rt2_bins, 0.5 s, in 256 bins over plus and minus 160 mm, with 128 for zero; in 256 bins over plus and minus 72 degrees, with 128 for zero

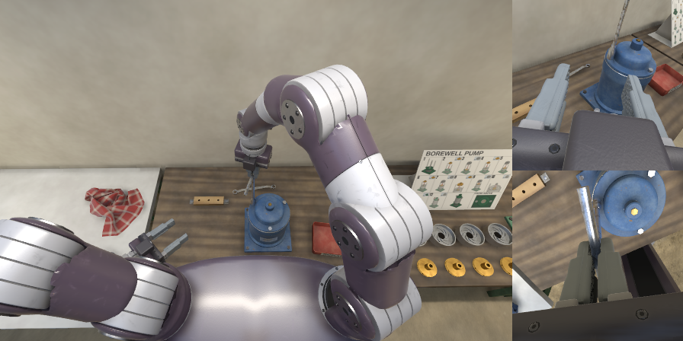R 424 3 421, 0 0 -100, -31 -95 -1, 9. L 267 234 345, 70 -69 -17, -70 -71 -1, 56. Base. Camera 12 2 1062, 55 -1 -84, -1 -100 0

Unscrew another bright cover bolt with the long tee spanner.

0 126 127 155 129 127 121 255 128 128 128 128 128 128 103 128 128 128
